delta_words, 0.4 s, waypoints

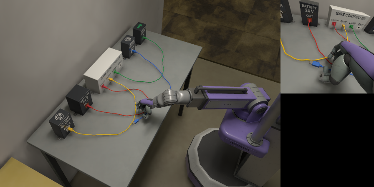R 6 1116 799, -31 90 -29, -62 4 78, 10, tips 18 27 104, 18 68 105, 6 36 86, -9 32 79, -18 32 70. Base. Camera 1156, 0 76 65, 100 0 0

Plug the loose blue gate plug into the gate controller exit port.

R left 19 down 40 near 15 ccw 4 open 1t499499500i500500500m500500500r500500499l500500501
